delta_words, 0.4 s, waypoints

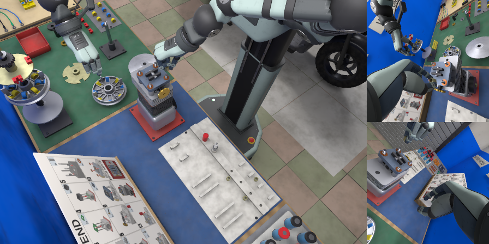R -227 585 491, 0 100 1, 60 0 -80, 11, tips 13 23 105, 13 56 106, 5 37 63, -8 33 56. L -25 578 499, 0 100 0, 100 0 -3, 2, tips 13 -29 104, 13 -50 105, 6 -38 53, -8 -36 47. Base. Camera 880, 3 88 48, 100 -4 0

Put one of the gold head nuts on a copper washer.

R right 0 cw 1 close 1t500500500i500500500m500500499r500500499 L left 26 down 8 away 35 ccw 1 close 1t501490497i502509497m500500500r500501501 B500500500
